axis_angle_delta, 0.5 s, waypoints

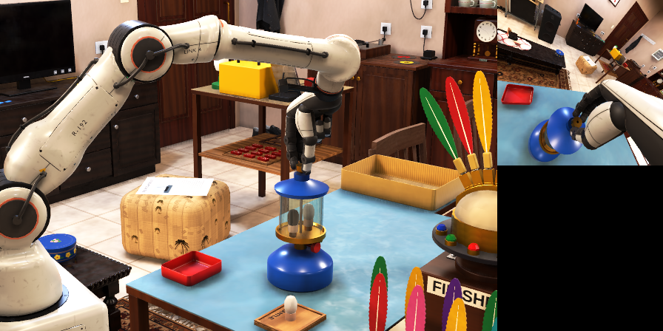R 728 4 1070, -1 0 -100, 34 94 0, 21, tips 21 43 177, 33 87 179, 9 85 179, -14 61 79, -31 60 72. Camera -313 -1223 1549, 56 78 -29, 81 -59 0

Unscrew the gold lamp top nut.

position: -0.1 -0.1 0.0; rotation: -0.01 0.00 -1.00 39.5; gripper: 3.3; thumb: 0.1 -0.4 0.0; index: 0.0 0.7 0.0; middle: 0.0 0.9 0.0; ring: 0.0 -0.5 0.8; little: 0.2 -0.4 0.7
